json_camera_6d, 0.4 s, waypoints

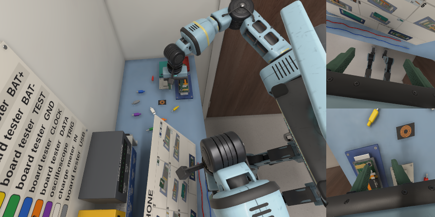R 64 -114 945, 8 54 83, -100 5 7, 48. L 138 201 549, 9 54 83, -5 -83 55, 110. Base. Camera 796, -9 -54 -83
{"right": {"position": [0.064, -0.114, 0.945], "rotation": [0.007, 0.837, -0.547, -0.996, 0.051, 0.066], "gripper": 0.048}, "left": {"position": [0.138, 0.201, 0.549], "rotation": [-0.995, 0.090, 0.044, -0.051, -0.834, 0.550], "gripper": 0.110}, "base": [0.000, 0.000, 0.000]}

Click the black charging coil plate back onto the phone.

{"right": {"position": [0.002, -0.062, 0.941], "rotation": [0.007, 0.837, -0.548, -0.997, 0.050, 0.064], "gripper": 0.048}, "left": {"position": [0.138, 0.201, 0.549], "rotation": [-0.995, 0.091, 0.045, -0.051, -0.834, 0.549], "gripper": 0.110}, "base": [0.000, 0.000, 0.000]}
